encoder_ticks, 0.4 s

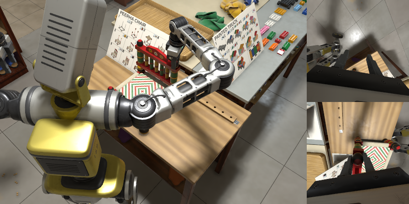R joints 98 60 -96 95 94 -91 145, 462 -326 1029, 0 0 -100, -94 35 0, 30. L joints 130 83 -117 115 -80 99 -54, 349 379 1080, 0 0 -100, 100 6 0, 54. Torso joints 454. Base. Camera -456 -288 1899, 62 4 -78, 7 -100 0
3167,2734,960,3126,3120,1008,3692,30,3528,2988,719,3360,1138,3178,1428,54,454,0,0,2048

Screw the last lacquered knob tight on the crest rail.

3165,2733,963,3127,3119,1007,3777,0,3528,2989,719,3359,1137,3178,1427,54,454,0,0,2048
